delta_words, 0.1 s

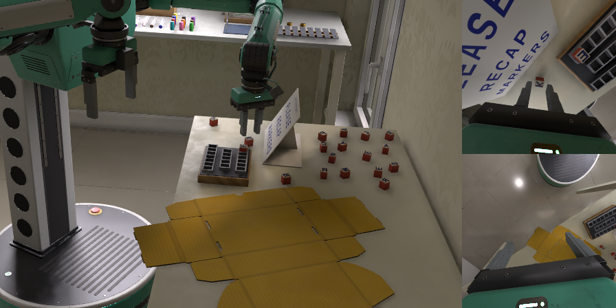R -207 480 1107, 0 100 0, 47 0 88, 110. L 92 707 1488, -1 100 1, -90 0 -45, 31. Base. Camera 754, 3 47 88, 100 -6 0

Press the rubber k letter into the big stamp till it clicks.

R right 0 tipaway 0 L down 17 near 2 ccw 1 B500500500
